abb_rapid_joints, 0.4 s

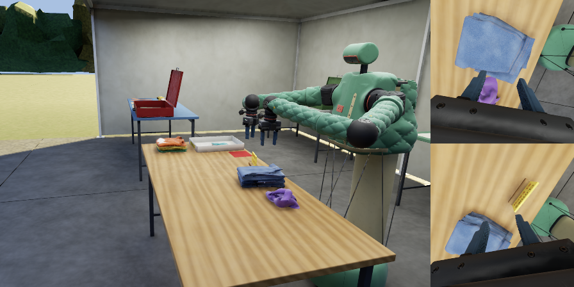R joints 76 45 -75 115 -98 98 123, 695 -150 215, 1 0 -100, -81 -58 -1, 50. L joints 81 38 -80 114 85 -97 -15, 687 75 230, 0 0 -100, -100 1 0, 59. Torso joints 680. Base. Camera 1449 1527 644, -29 -92 -25, -95 30 3
T_ROB_R: MoveAbsJ [75.9,44.7,-75.0,115.5,-97.9,98.4,123.2], vmax, fine, tool0;
T_ROB_R: g_MoveTo 50.1;
T_ROB_L: MoveAbsJ [81.0,38.0,-79.8,114.4,84.8,-96.7,-14.9], vmax, fine, tool0;
T_ROB_L: g_MoveTo 59.4;
Set_torso [680.2];
Set_base [0.0,0.0,0.0];

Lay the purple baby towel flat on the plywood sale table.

Set_base [0.0,107.0,0.0];
